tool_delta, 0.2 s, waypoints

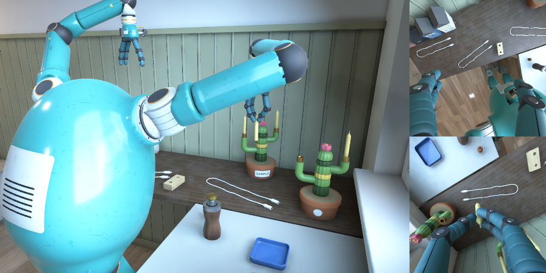R 186 248 1019, -1 100 1, -66 -1 75, 1, tips 0 -10 145, 12 6 147, -12 11 147. L -302 61 1246, 0 100 1, 70 0 -71, 126, tips 0 75 145, 12 -74 147, -12 -74 147. Base. Camera 1319, 0 30 95, 100 1 0

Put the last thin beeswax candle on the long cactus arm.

R469447492501500519499t500504498i500498499m500495498 L500500501500500500500 B500500500
